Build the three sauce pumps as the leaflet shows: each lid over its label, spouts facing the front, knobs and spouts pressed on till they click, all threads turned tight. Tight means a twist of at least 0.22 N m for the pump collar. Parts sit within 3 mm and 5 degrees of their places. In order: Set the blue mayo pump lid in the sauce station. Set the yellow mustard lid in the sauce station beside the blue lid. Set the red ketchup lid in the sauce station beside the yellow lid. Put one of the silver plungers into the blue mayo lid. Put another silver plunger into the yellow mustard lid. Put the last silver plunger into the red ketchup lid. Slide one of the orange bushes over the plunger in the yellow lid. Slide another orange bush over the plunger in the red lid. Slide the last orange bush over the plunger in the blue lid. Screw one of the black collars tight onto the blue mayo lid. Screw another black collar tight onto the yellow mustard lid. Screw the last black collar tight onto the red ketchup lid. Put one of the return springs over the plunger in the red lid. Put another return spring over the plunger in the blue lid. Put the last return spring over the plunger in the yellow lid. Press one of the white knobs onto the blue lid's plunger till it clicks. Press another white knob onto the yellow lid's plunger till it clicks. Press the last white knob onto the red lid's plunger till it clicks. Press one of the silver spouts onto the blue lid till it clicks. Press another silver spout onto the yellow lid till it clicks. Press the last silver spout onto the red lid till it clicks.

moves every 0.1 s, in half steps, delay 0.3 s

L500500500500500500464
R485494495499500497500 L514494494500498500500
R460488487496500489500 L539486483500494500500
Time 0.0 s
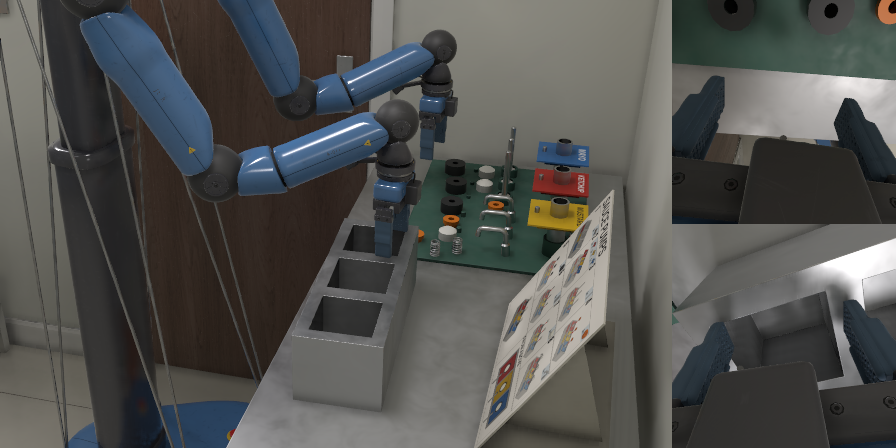C528 R527696605500600500465500406094e450657596 L556696711500600500465500406094e481660698

R434484480494500484500 L563480470500492496500
R417480474493500483500 L582476464497488492500
R407480473494500484500 L592480460495486487500
R402486473495500487500 L599486461495486482500
R401492475495500491500 L600488462496486480500
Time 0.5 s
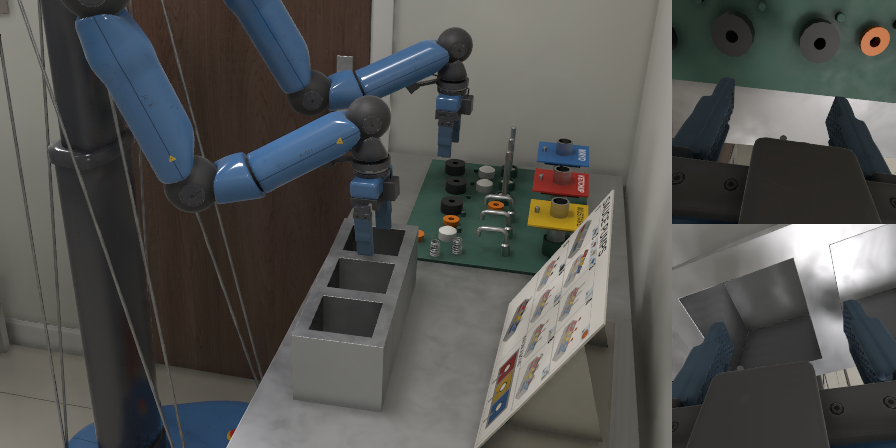C528 R517693602509600497465500406094e440662594 L567693707502600500469500405071e488657697

R400498477 L602488463496486480500
R399506478500500504500 L600488464495488482500
R398514477502500510500 L598486463497488483500
R397522479505500513500 L584488469498488486500
R397526479506500516500 L562492477498492490500
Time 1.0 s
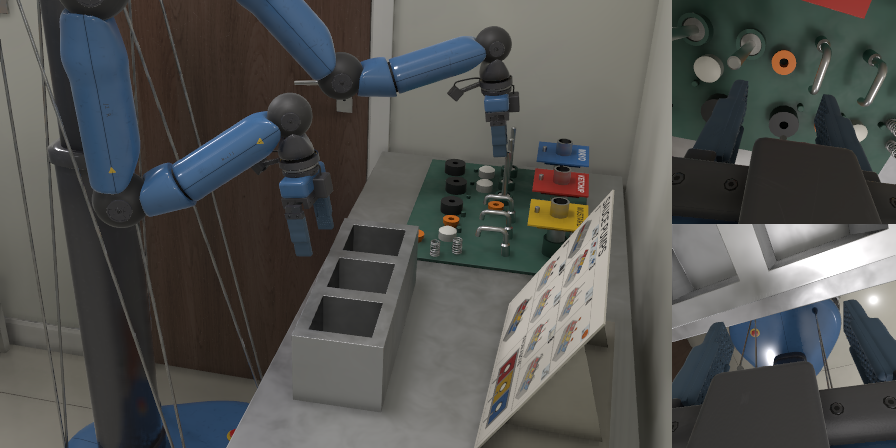C528 R490690595518598494465500406094e410667591 L594689696517599497482500402058e504647694

R398530482506500516500 L536494486501496494500
R400532483505500513500 L513496495
R400532481504502511500
R400532481502502510500
R403532485
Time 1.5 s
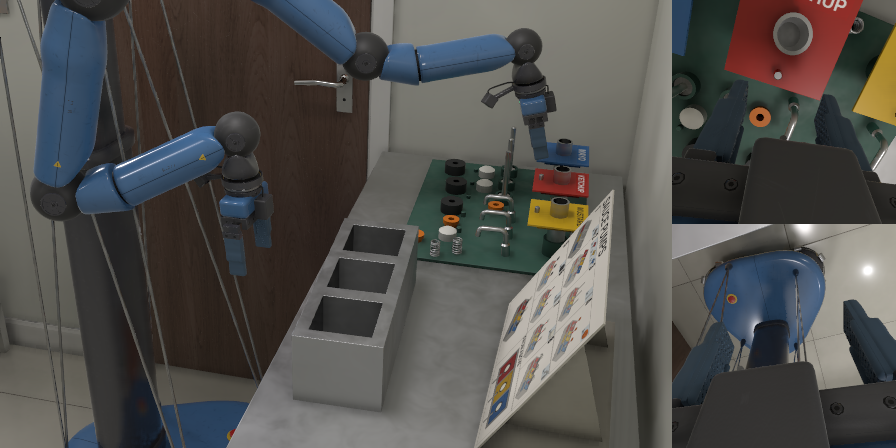C528 R462697589505600498465500406094e385664590 L611687689525597498490500401058e516636691

R406532484
R418528485
R439520488
R465512494
R487504498
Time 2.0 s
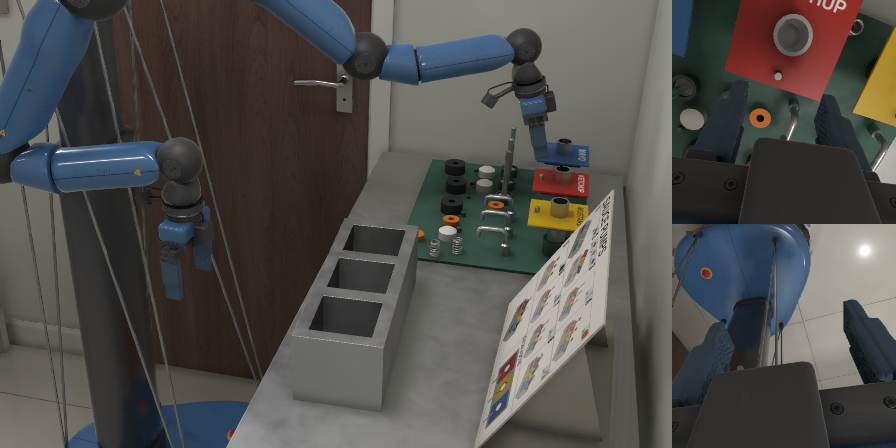C528 R435706585500600500464500407094e359651601 L611687689526597498490500401058e516636691

R499500497
hold
hold
B503503502
B510511508
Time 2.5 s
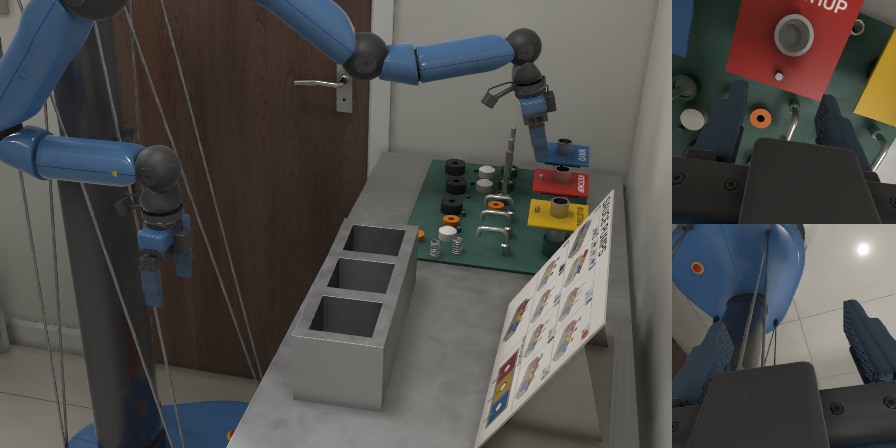C528 R429708584500600500464500407094e353645611 L611687690526597498490500401058e516636691

B518521516
B524529521
B528533524
B529533524
B525529521
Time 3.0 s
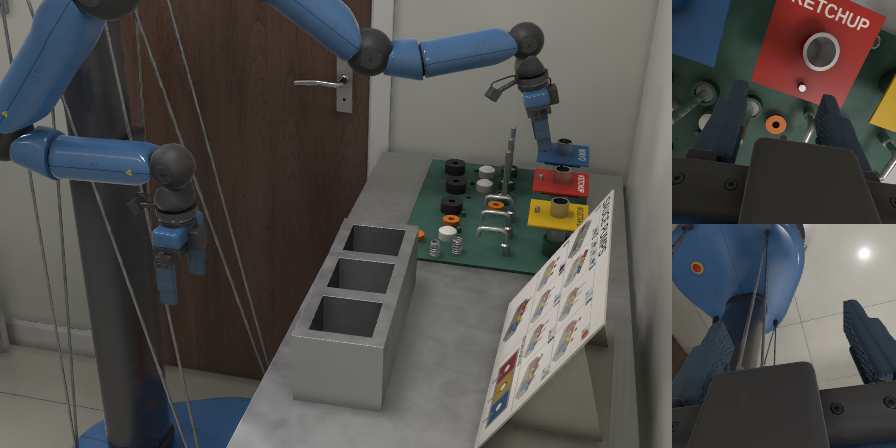C528 R437708587501600500467500405094e360645612 L616686699527596499493501400058e521636697

B517521515
B508510508
hold
hold
hold
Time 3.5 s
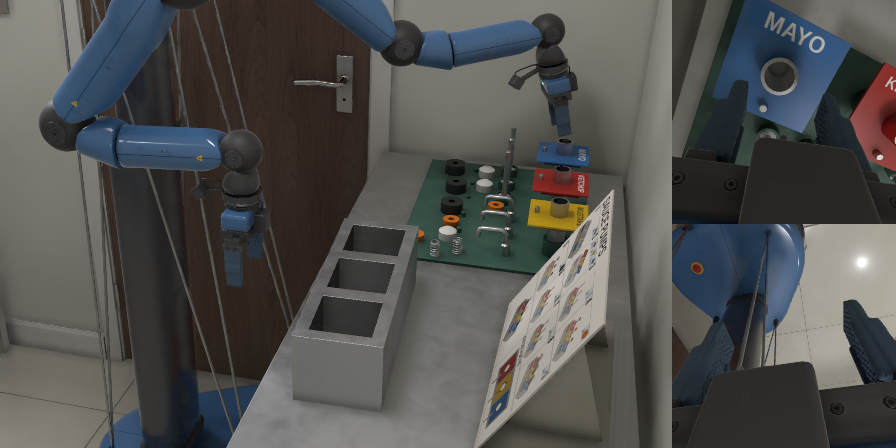C528 R461708601499600499474499403094e381645619 L631689726525597500500500400058e535636716

hold
hold
hold
hold
hold
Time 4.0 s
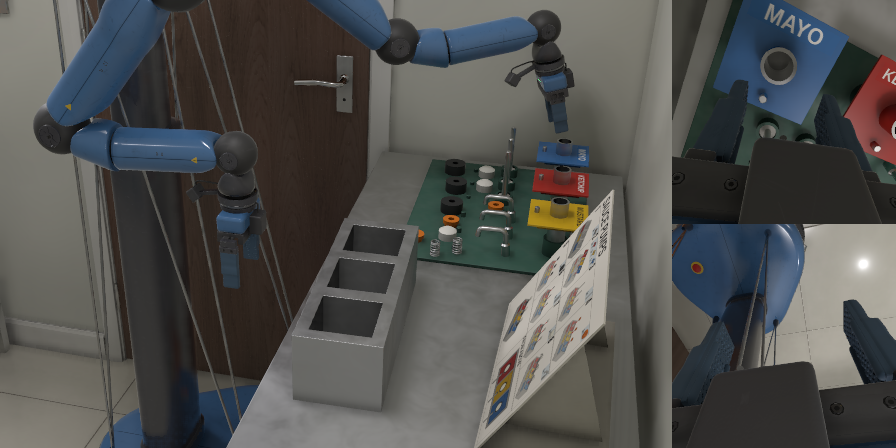C528 R459708600500600500474500403094e382645619 L629687725526597501501501400058e535636717

hold
L509518500
L520540505
L522548506
L520544505
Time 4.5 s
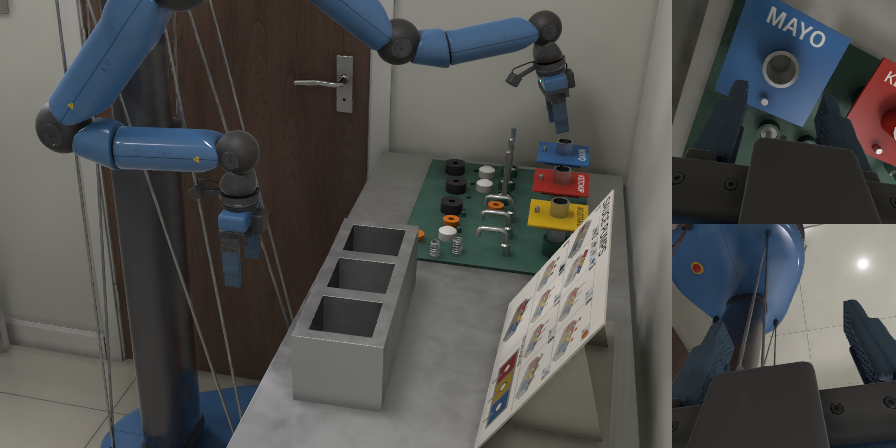C528 R459708600500600500474500403094e382645619 L630687725526597501501501400058e535636717

L513538500
L507530499501500498460
L503518499501500498460
L503506499498500499460
L502502501
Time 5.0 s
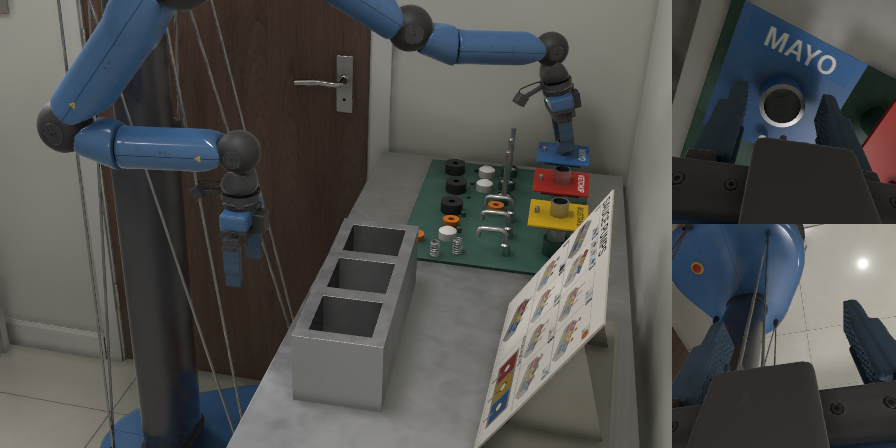C528 R460708600500600500474500403094e382645619 L634699726525597500501500400058e541628717

L502502501500500500460
L500502500500500500465
hold
hold
hold
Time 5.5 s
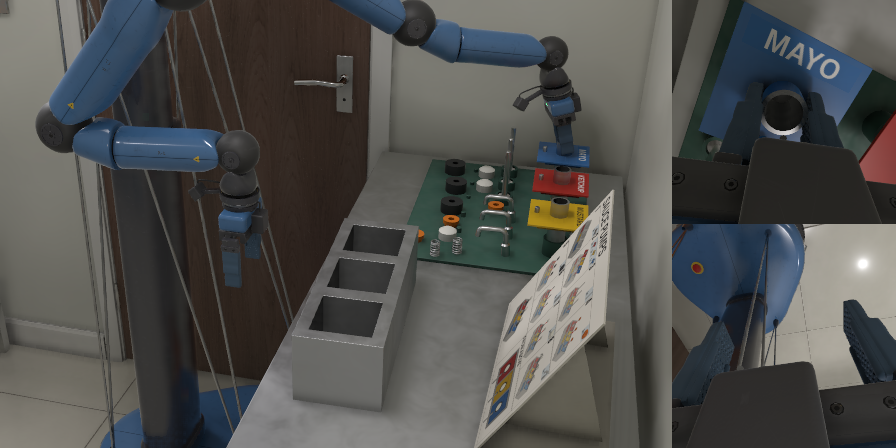C528 R460708600500600500474500403094e382645619 L635701726526597500501500400035e542626718

hold
L500474500
L498446499
L499418497500500500500
L496402489
L485408466
L474424443501498498500
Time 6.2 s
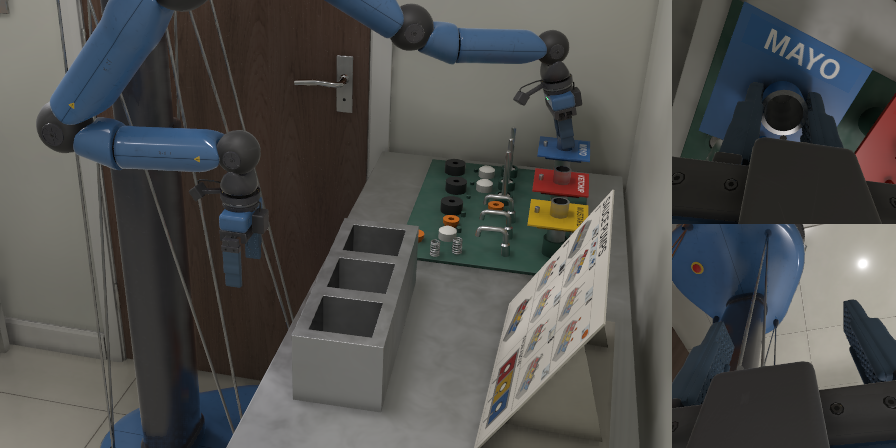C528 R460708600500600500474500403094e382645619 L635696726526597500501500400035e541629718

L467446426
L463458416501498498500
L461464410499498497500
L459466409500498496500
L456472412500498496500
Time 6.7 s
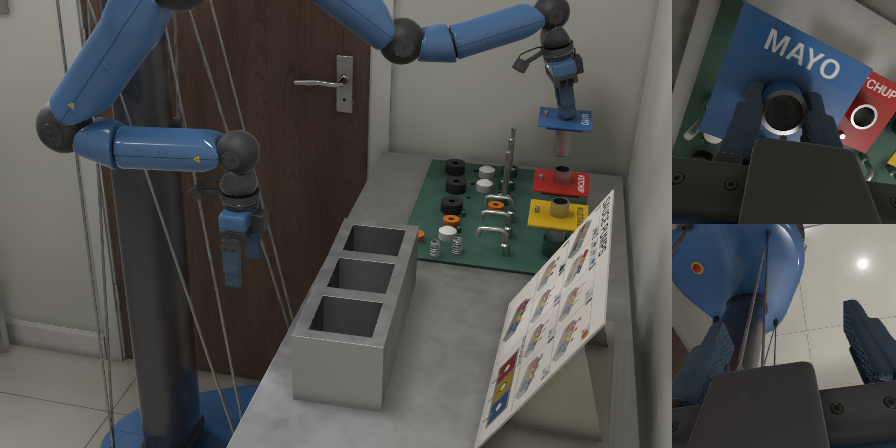C528 R460708600500600500474500403094e382645619 L630675715527596501501500400035e536635712

L452482410499496497500
L449496411
L447510412500498500500
L442520417499498502500
L441522419499498502500
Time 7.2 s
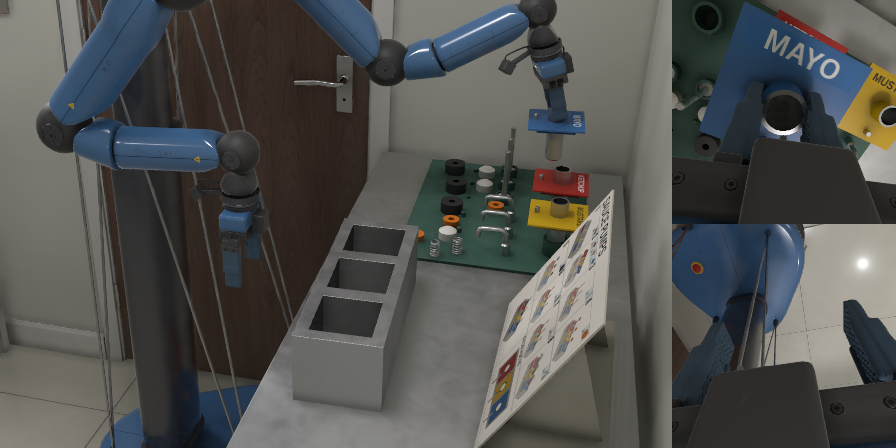C528 R460708600500600500474500403094e382645619 L618668691530595501504500400035e528643701

L441524419501498503500
L441522420500498504500
L441520420
L443518424499500502500
L452516439499498502500
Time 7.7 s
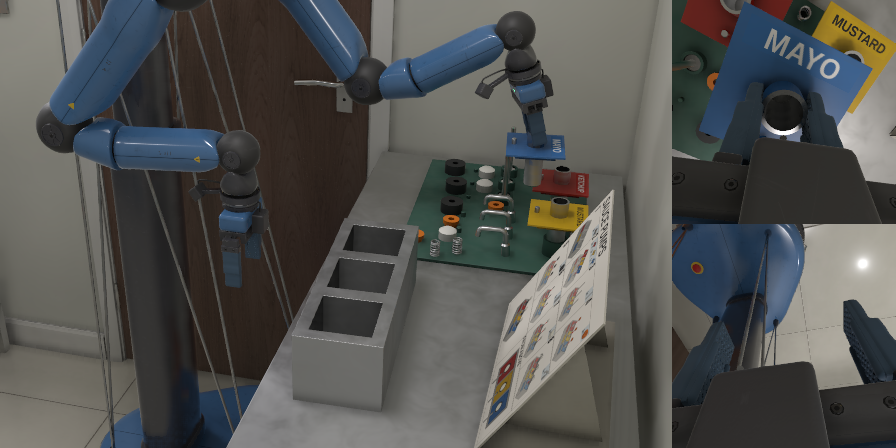C528 R460708600500600500474500403094e382645619 L602673668529596502506501400035e517650691

L466510459499498502500
L483504481
hold
L500498500
hold
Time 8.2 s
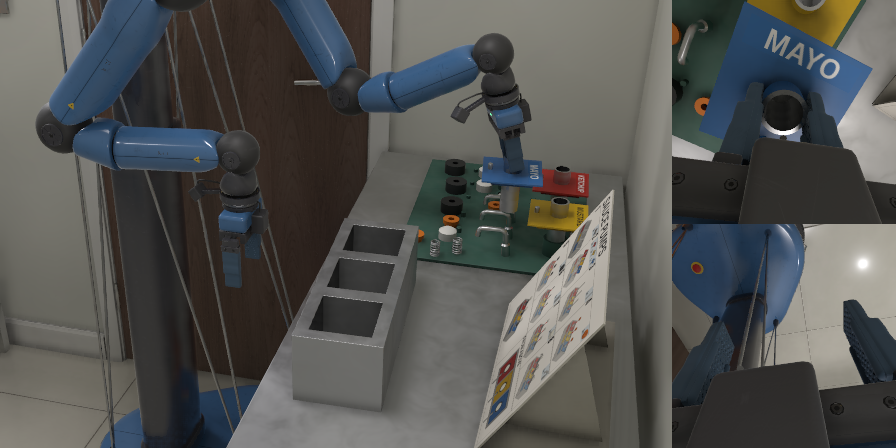C528 R460708600500600500474500403094e382645619 L589678650526596502508500400035e509653685

hold
B496496497
B489488491
B482480485
B476474481
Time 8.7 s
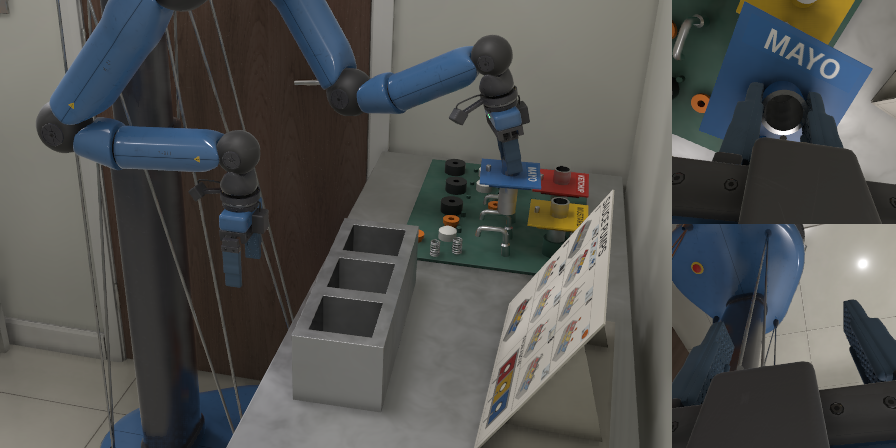C528 R460708600500600500474500403094e382645619 L588678649526597502508500400035e509653685

B473471478
B473472478
B476475481
B482481485
B489488490
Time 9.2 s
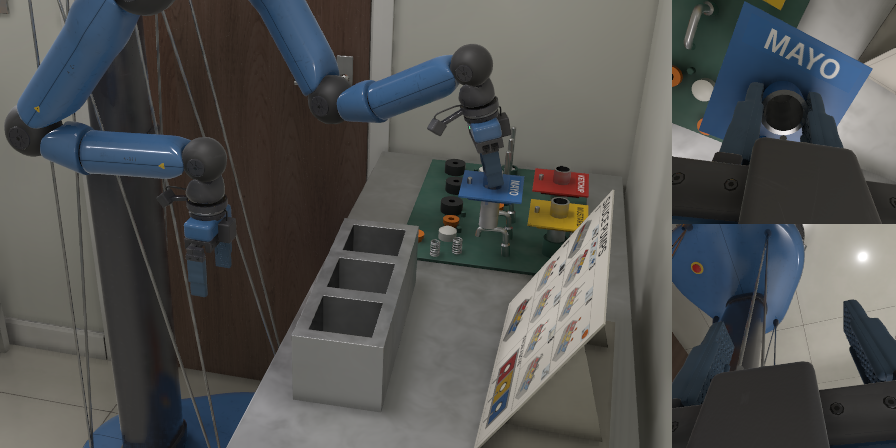C528 R443708591500600500469500405094e367645614 L574678632526597501502500400035e497653672

hold
hold
hold
hold
hold
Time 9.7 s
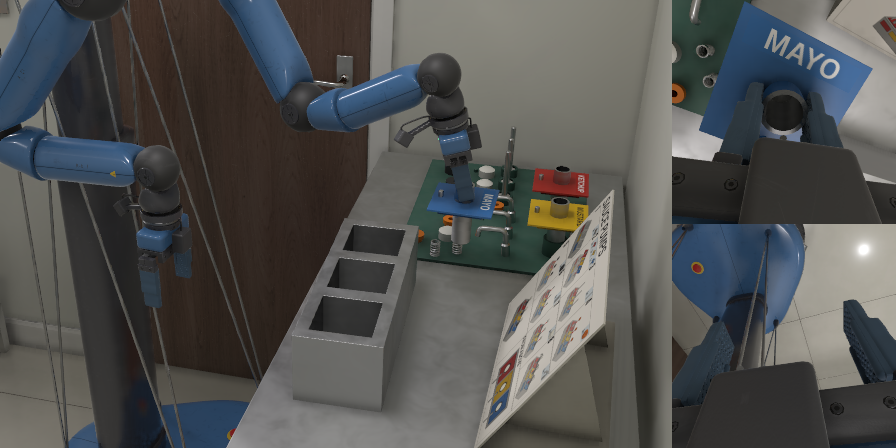C528 R428708584500600500464500407094e354645611 L561678619527596500497500400035e487653663

hold
hold
hold
hold
L484490477
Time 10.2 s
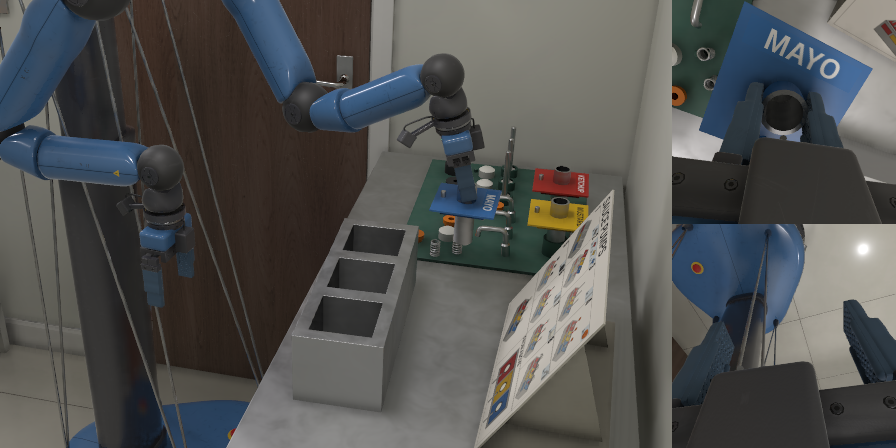C528 R429708584500600500464500407094e354645611 L562678619526596500497500400035e488653663

L466478450
L452470428500498500500
L443468415499498502500
L440470411499498502500
L440474413500498500500
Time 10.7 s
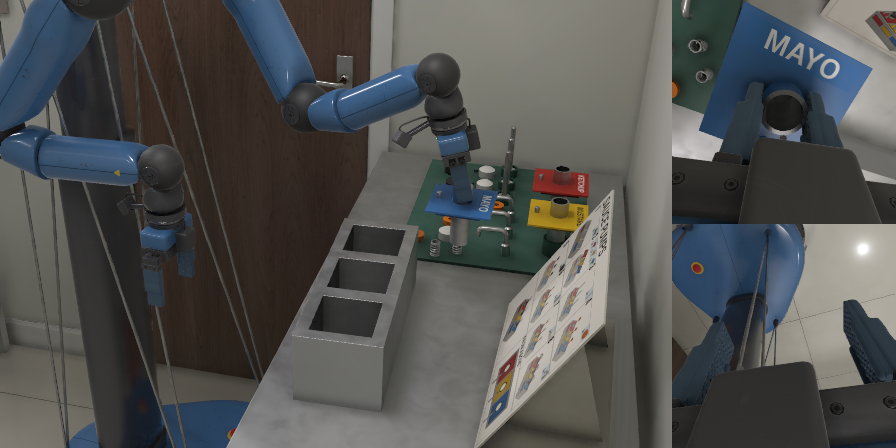C528 R430708584500600500464500407094e354645611 L560677616526597499497500400035e487652660

L441478414500498500500
L439480415498498499500
L434484415498498499500
L432484414500498500500
L432482416500498500500
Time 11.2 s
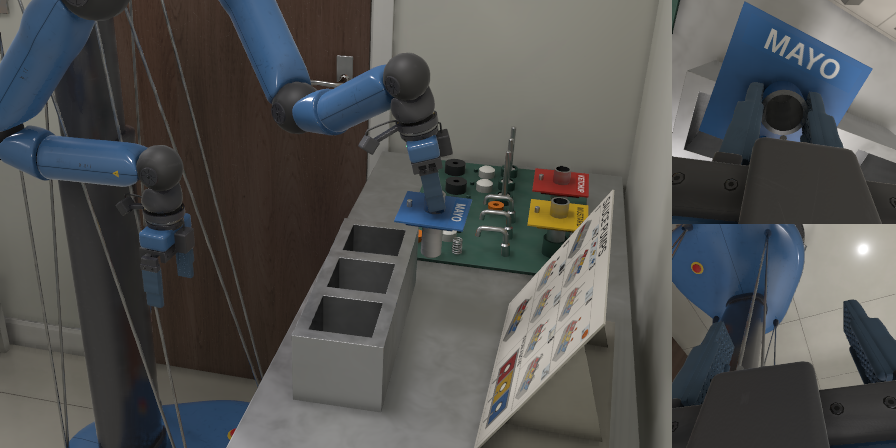C528 R429708584500600500464500407094e354645611 L543669590526597500499500400035e483647647

L431482418500498500500
L430480420
L430478424497498501500
L433488428
L440506436500498500500
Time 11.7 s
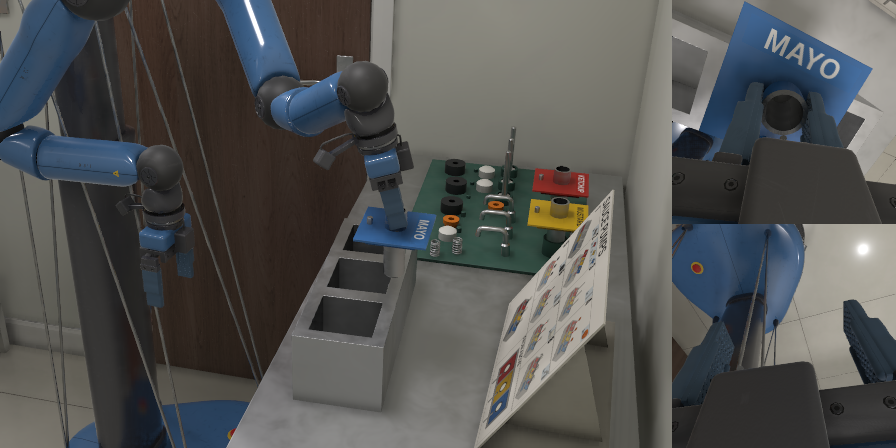C528 R429708584500600500464500407094e354645611 L524665567526597501502501400035e477639633

L460538459
L480566482
L495582496
L501584503
L502572505
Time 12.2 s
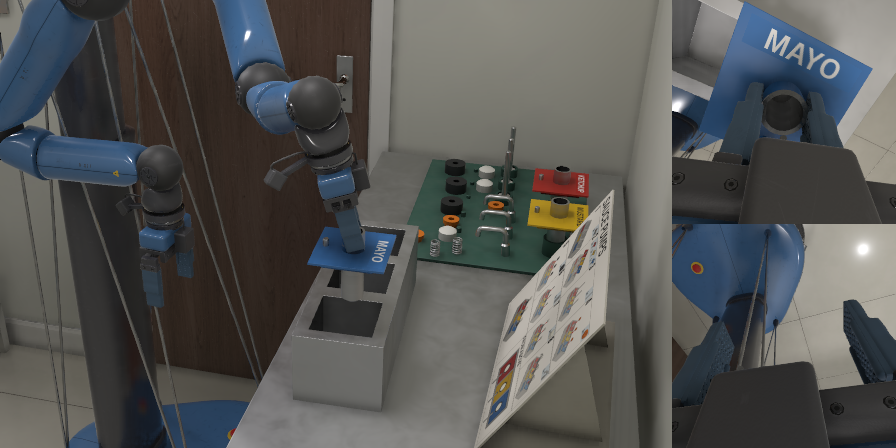C528 R429708584500600500464500407094e354645611 L508666549526597502504501400035e470630622

L501554503
L500528500
hold
hold
hold
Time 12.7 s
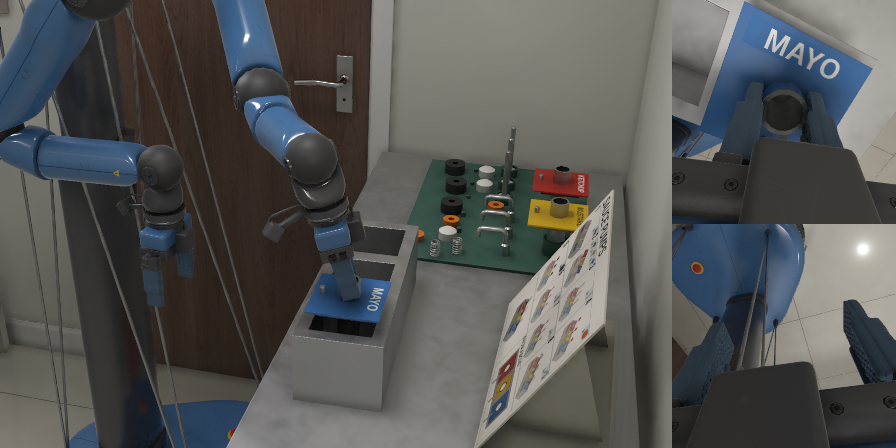C528 R429708584500600500464500407094e354645611 L507687548526597501504500400035e469633624

L498502499
L495506496498498499500
L495512496
L498516499
L499518502
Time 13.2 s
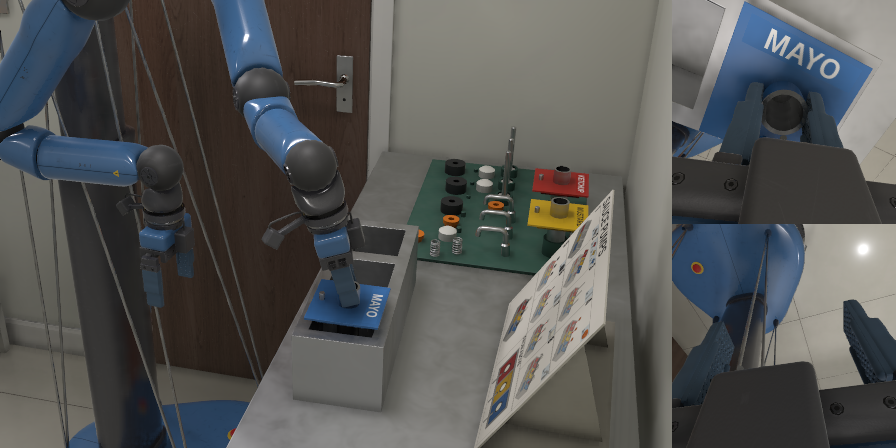C528 R429708584500600500464500407094e354645611 L507689548526597501504500400035e469633624

L499518502
L500510500
hold
hold
hold
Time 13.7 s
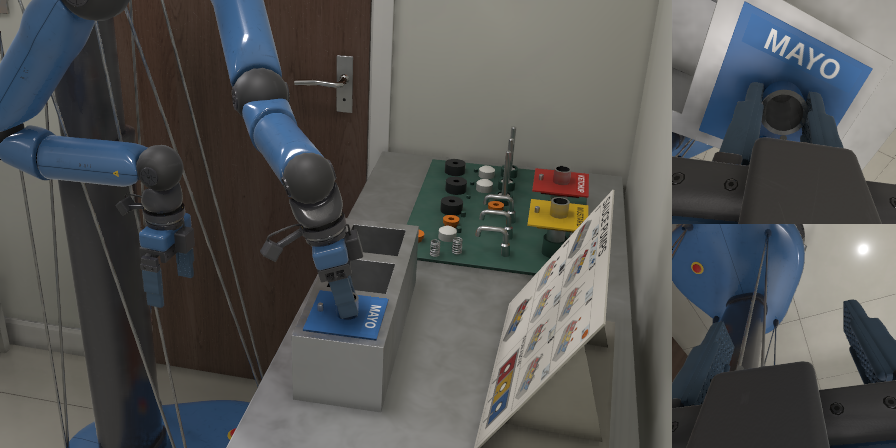C528 R429708584500600500464500407094e354645611 L506693547526597501504500400035e468633624

L500502500500500500517
hold
hold
hold
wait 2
L500498500
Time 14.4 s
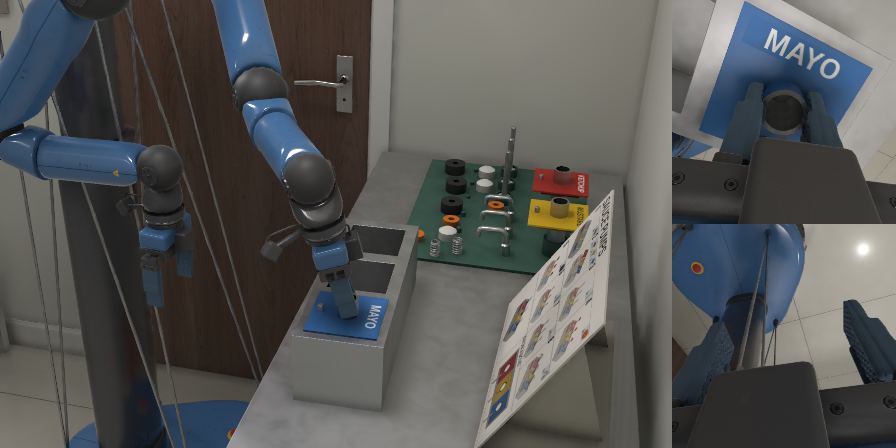C528 R429708584500600500464500407094e354645611 L506693547526597501504500400038e468632623

hold
L500482500
L500456500
L505438507500502500506
L516432519501504498500
L535446539501506498500
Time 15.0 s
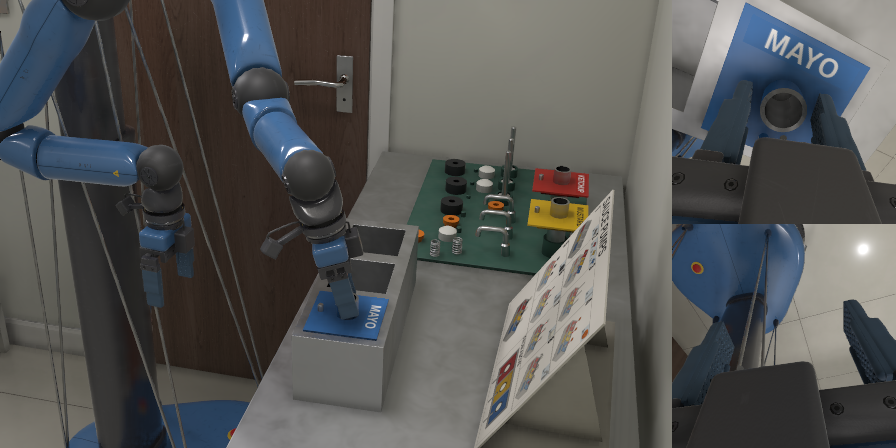C528 R429708584500600500464500407094e354645611 L506691547526596501504500400052e468632623

L557470561501512498500
L573492575501516498500
L575504578502516496500
L575510578500516496500
L574512578500516496500
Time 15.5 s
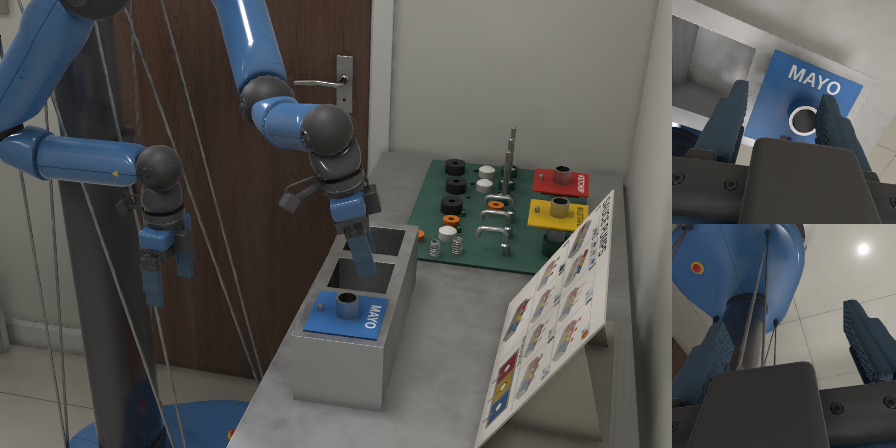C528 R429708584500600500464500407094e354645611 L516677557528596498497499400058e471638629

L574512578500516496500
L574508578500516496500
L575506578500516496500
L575506576500518496500
L574506578500518496500
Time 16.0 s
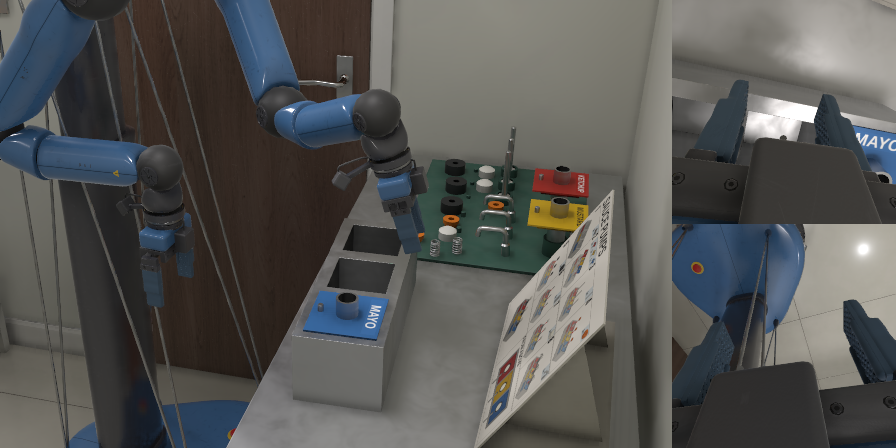C528 R429708584500600500464500407094e354645611 L537680579530595493481499402058e477648645

L574504578500518496500
L574504578500518496500
L575504576499518497500
L575502576499516497500
L574502578497516496500
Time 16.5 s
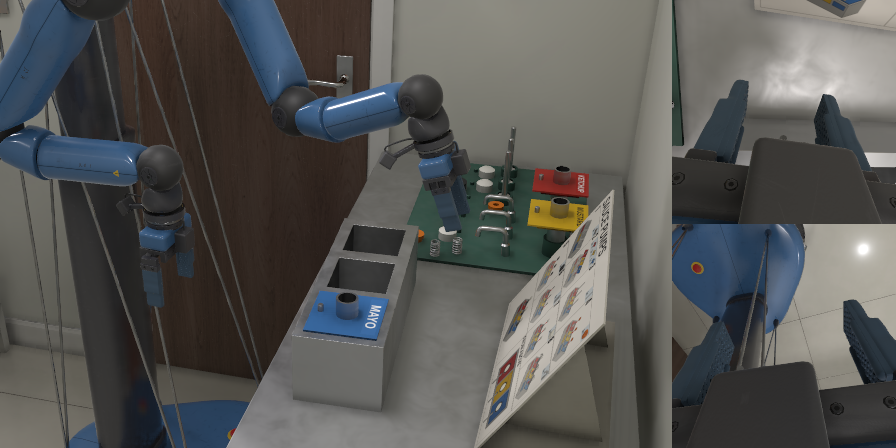C528 R429708584500600500464500407094e354645611 L555681598532594488466500406058e483653658

L574502578498518495500
L574500578500518496500
L571498578499516497500
L571498578497516496500
L571498578497516496500
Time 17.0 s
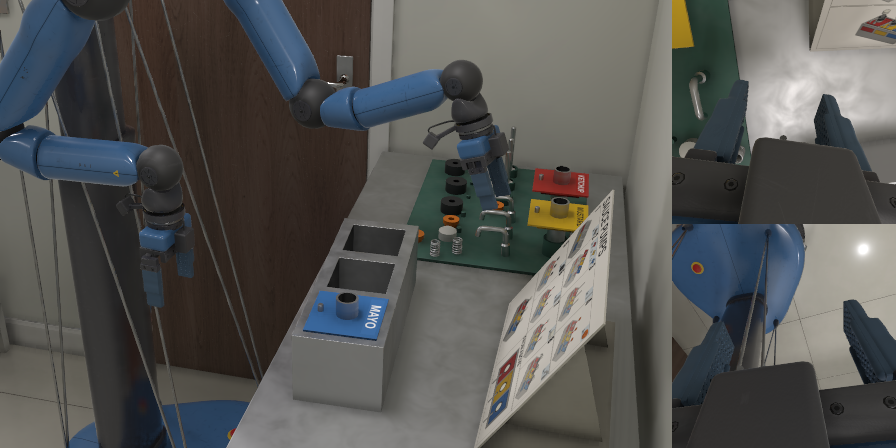C528 R429708584500600500464500407094e354645611 L578682622532593480449500414058e491653668

L571498578497516496500
L572504577499516497500
L573514570499514497500
L563526550499512497500
L544534523499508497500
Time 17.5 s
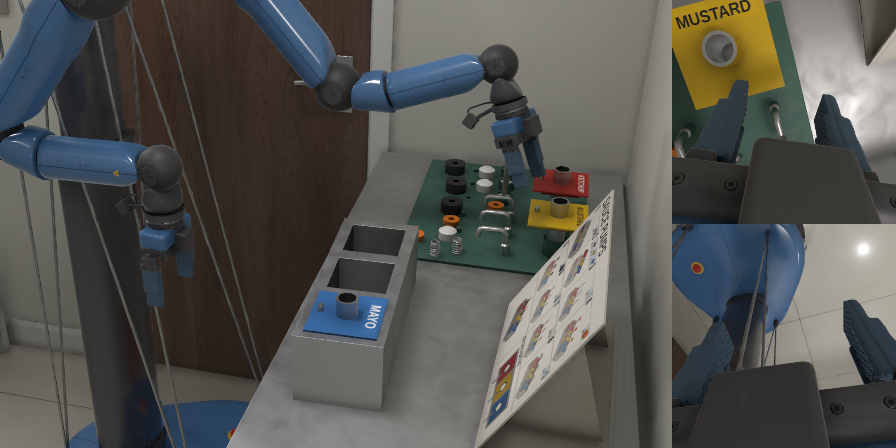C528 R429708584500600500464500407094e354645611 L598682644531591473436499424058e503647677

L524528505
L507514499
hold
hold
hold
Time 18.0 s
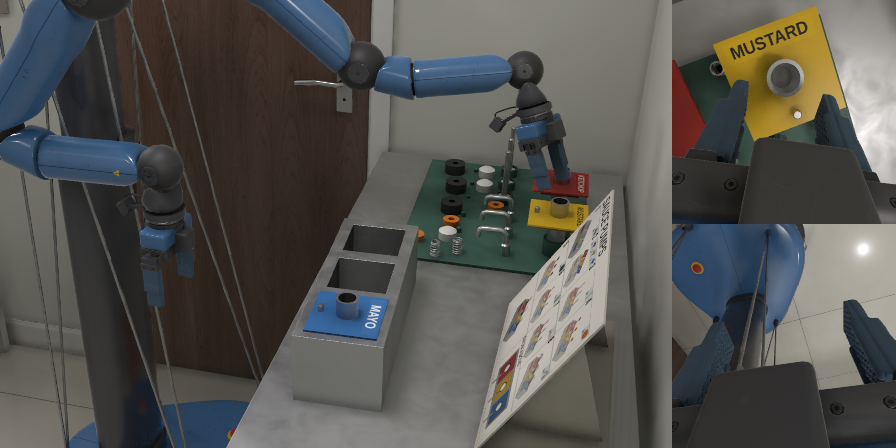C528 R429708584500600500464500407094e354645611 L611689653530591470430499429058e514638682

hold
L506516492
L514532485
L515538483
L514536485
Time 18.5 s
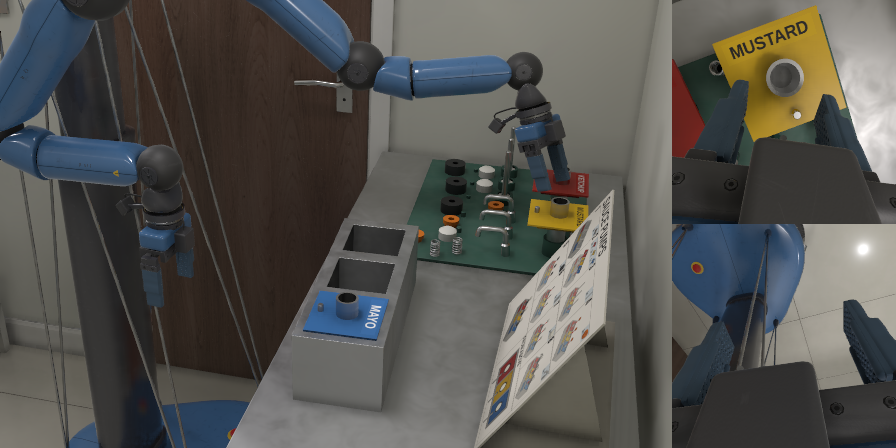C528 R429708584500600500464500407094e354645611 L611690652530591470430500429058e514638682

L512532488
L509526491500500500460
L504514495500500500460
L503506499501500498460
hold
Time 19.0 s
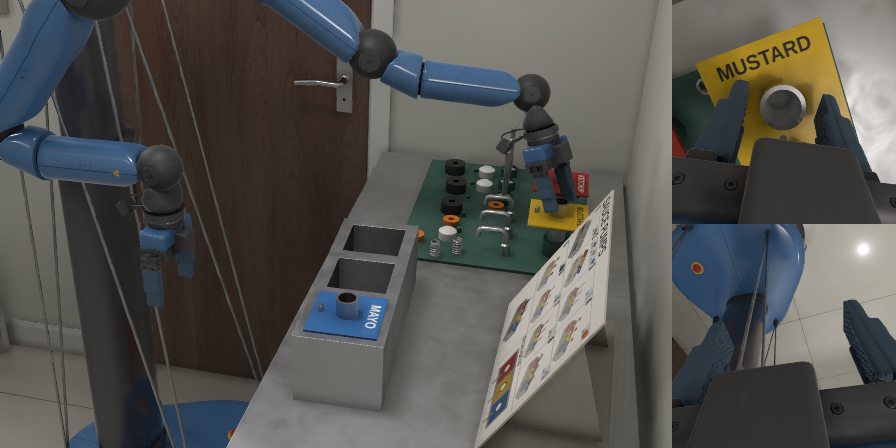C528 R429708584500600500464500407094e354645611 L615700648530591470430500429058e520631680

L498500499500500500460
L500500500500500500464
hold
hold
hold
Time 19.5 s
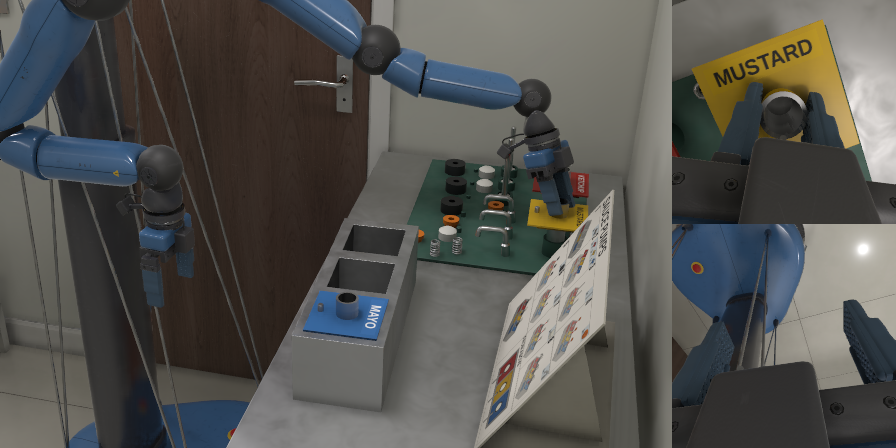C528 R429708584500600500464500407094e354645611 L615701648530590470430500429036e521629679

L499472502
L498442499499500502500
L496418498
L490408493
L467420477
L444442460
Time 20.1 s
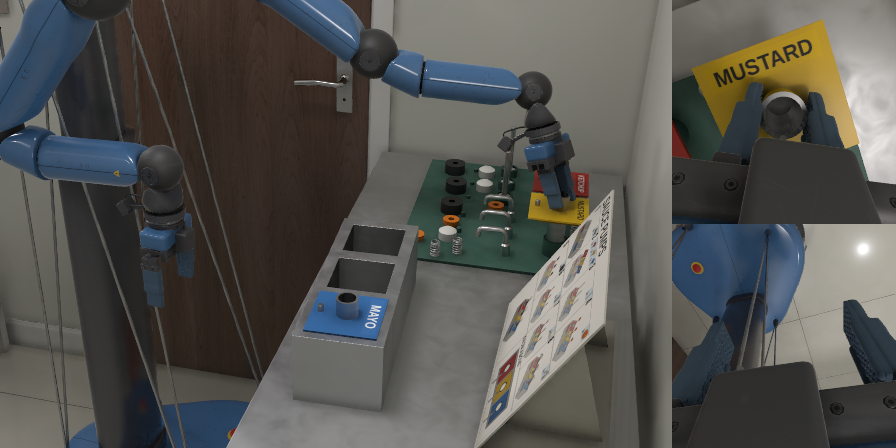C528 R429708584500600500464500407094e354645611 L615696648530591470430500429036e520631679

L426468447
L419480439
L413488436
L412490438500498500500
L412488438
